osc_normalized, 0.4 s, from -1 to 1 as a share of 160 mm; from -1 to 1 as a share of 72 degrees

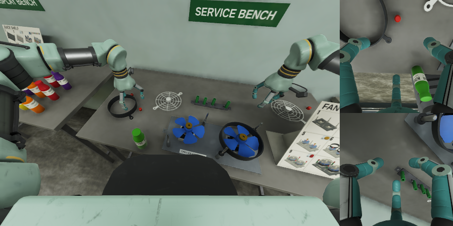R 498 -457 176, 0 0 -100, 7 100 0, 53, tips 0 -35 146, 30 17 147, -30 17 146. L 533 209 150, 0 0 -100, 31 -95 0, 106, tips 0 62 147, 52 -30 147, -52 -30 147. Base. Head 0 52. Camera 102 -1 583, 62 0 -79, 0 -100 0

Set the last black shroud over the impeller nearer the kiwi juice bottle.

[0.000, 0.000, 0.000, 0.000, 0.000, 0.000, 0.24, 0.000, 0.000, 0.000, 0.000, 0.000, 0.000, 0.000, 0.000, 0.000, 0.286, 0.384, -0.246, -0.002, -0.004, -0.093, -0.78, 0.000, 0.010, 0.001, 0.009, -0.006, 0.001, -0.008, -0.006, 0.001, 0.000, 0.000, 0.000, 0.000, 0.000]
